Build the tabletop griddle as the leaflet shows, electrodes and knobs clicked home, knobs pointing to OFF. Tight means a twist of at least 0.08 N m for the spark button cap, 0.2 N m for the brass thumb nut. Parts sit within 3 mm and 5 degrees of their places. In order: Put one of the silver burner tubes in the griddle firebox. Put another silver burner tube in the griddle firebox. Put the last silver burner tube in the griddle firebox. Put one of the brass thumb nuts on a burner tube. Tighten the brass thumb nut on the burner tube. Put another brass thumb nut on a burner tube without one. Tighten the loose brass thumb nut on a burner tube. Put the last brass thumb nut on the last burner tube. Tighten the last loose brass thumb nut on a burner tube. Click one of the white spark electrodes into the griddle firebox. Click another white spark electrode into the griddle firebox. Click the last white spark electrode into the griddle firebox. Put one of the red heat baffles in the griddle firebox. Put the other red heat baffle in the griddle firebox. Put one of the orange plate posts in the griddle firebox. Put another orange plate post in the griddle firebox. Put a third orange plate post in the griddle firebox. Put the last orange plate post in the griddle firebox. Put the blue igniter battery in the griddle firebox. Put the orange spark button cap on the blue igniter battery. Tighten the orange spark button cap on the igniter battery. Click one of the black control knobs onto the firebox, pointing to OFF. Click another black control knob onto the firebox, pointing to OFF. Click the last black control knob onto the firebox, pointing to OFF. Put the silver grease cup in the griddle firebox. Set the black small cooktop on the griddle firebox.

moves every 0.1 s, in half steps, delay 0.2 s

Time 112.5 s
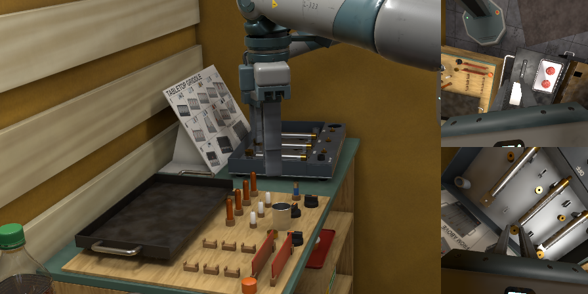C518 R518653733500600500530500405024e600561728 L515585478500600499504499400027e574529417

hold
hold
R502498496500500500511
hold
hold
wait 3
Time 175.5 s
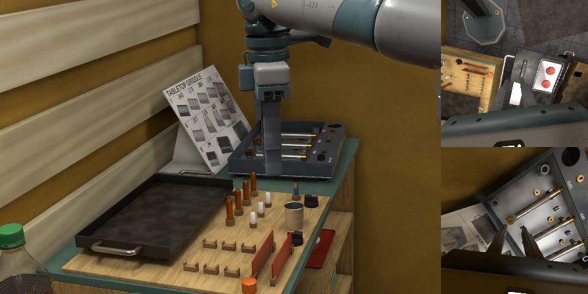C518 R525639749500600500556500417036e607556729 L515585478500600499504499400027e574528417

R499490311500456500500
R499496309498450500500
R501498309498446498500
R501500309498444498500e439508487
R500500307498442498500e426508482
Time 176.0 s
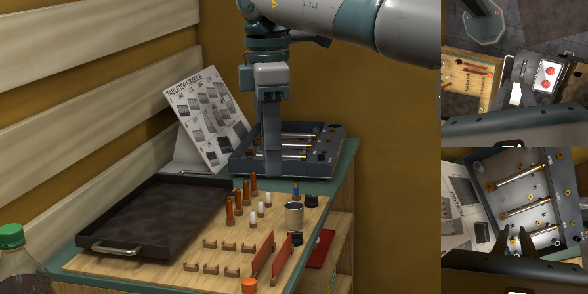C518 R523635714499600501576501434028e606557729 L515585478500600499504499400027e574528417

R498498307498442500500
R498498307498444500500
R499498309498444498500
R501500309498444498500
R499502311498448498500e371518438
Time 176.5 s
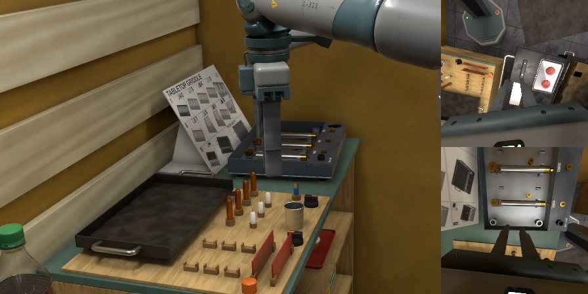C518 R523635677499600501595501468028e590559724 L515585478500600499504499400027e574528417

R501504313498454500500
R500512323498462500500
R501522339498472500500
R501536367498482500500
R500548402
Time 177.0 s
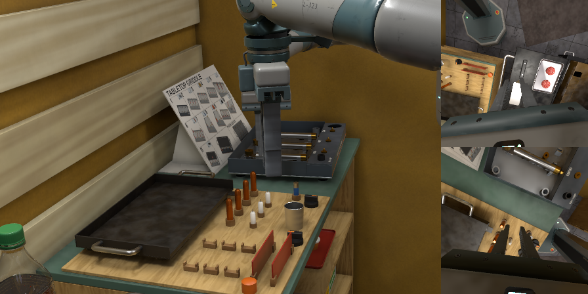C518 R522636640500600501600500500028e564564710 L515585478500600499504499400027e574529417

R503550438
R501544468
R503530488
R502516498
R502506500
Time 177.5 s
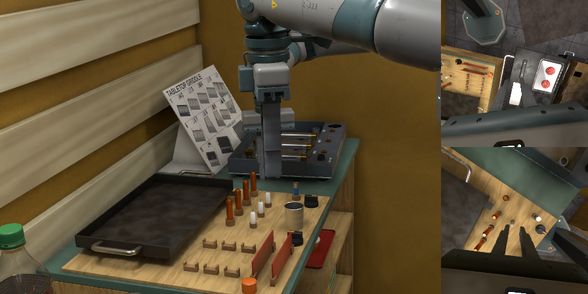C518 R521645624500600500600500506028e555570701 L515585477500600500504500400027e574529417

hold
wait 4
R502500502
hold
hold
R498506502
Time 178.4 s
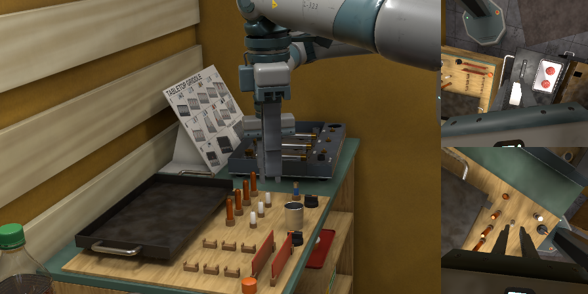C518 R521647624500600500600500506028e555571702 L515585477500600500504500400027e574529417

R494516502
R492534503
R492548503e495518488
R494554502
R498552502
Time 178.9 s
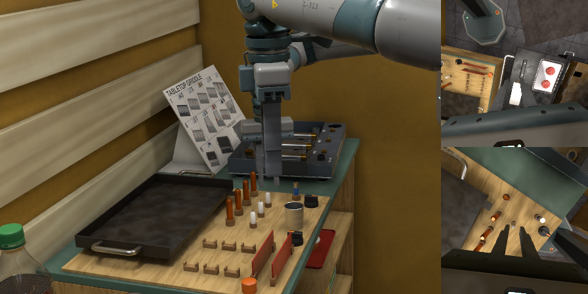C518 R520651624500600500600500506028e555573701 L515585477500600500504500400027e574529417

R500542500
R502528500
R502516500
hold
hold
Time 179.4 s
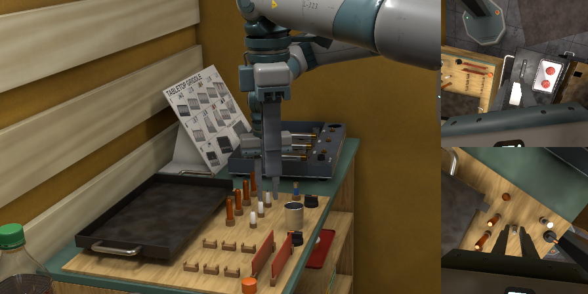C518 R520660624500600500600500506028e555576700 L515585477500600500504500400027e574528417

hold
hold
R502498502500500500472
hold
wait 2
R502492500
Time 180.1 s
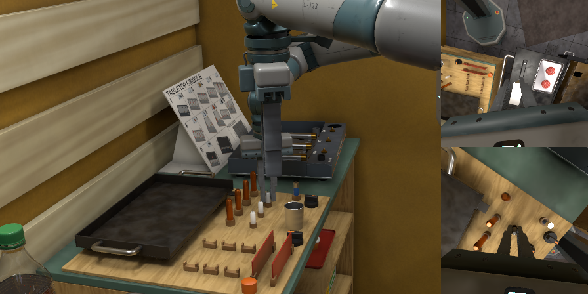C518 R520660624500600500600500506011e555577700 L515585477500600500504500400027e574528417

R502478500
R502452500500498500500
R502420500
R505394516
R514374545e525430536
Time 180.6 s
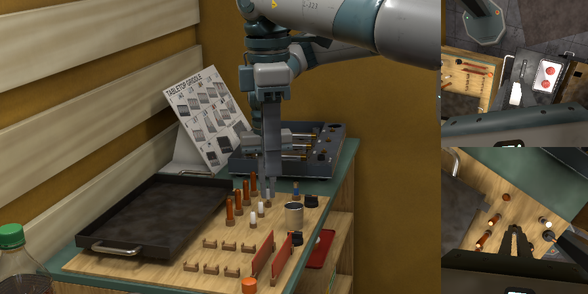C518 R520654624500600500600500507011e555574701 L515585477500600500504500400027e574528417

R525382584502504500500
R536404621500510500500
R544438647500516498500
R547464663500520498500
R548482669502522498500
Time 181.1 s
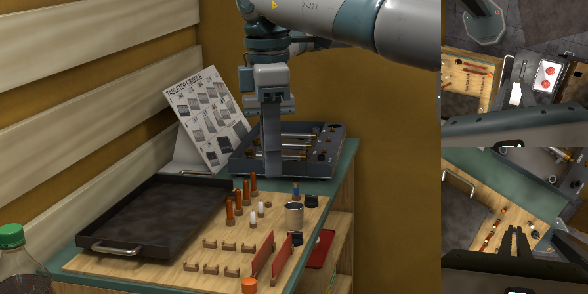C518 R523635637499600500600501504011e563563709 L515585477500600500504500400027e574528417

R548492671502524500500
R548498671502524500500
R548500671502526500500
R548510669500524500500
R546524667502522500500
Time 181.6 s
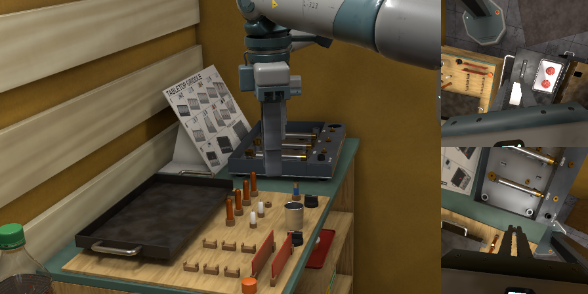C518 R533632674500600500599500487011e599557728 L515585478500600500504500400027e574528417

R542546651502518500500
R536568623502514500500
R527582588
R516584553
R508572525
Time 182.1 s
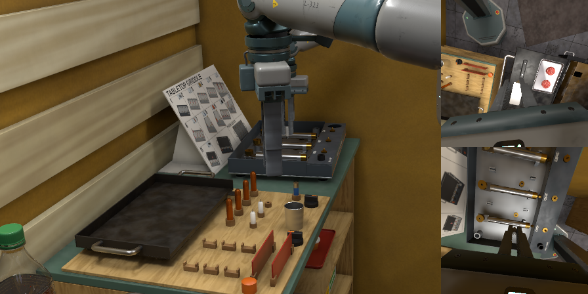C518 R541642702501600500597499475011e618554731 L515585478500600500504500400027e574528417

R505554510
R502534502
hold
hold
hold
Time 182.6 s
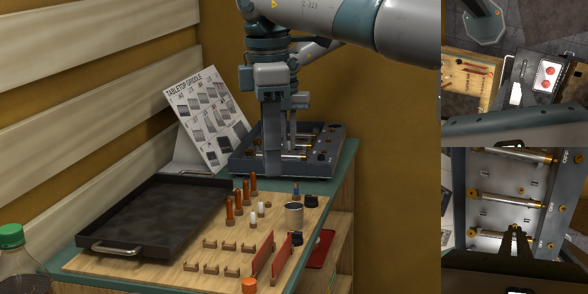C518 R542653706500600500597500474011e617556731 L515585478500600500504500400027e574528417

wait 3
R502496498
hold
R502496496
hold
R502498498
hold
hold
R504500500
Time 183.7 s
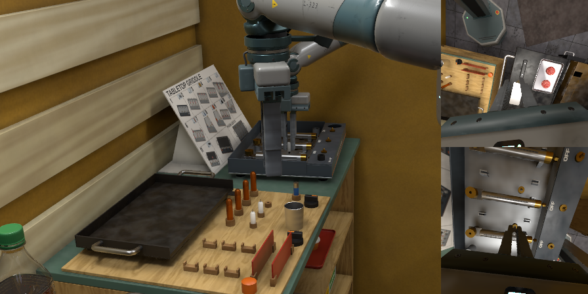C518 R542653705500600500597500474011e617556731 L515585478500600500504500400027e574528417

R504504498
R506508498
R504512498
R504512500
R502512500
R502512500
R502514498
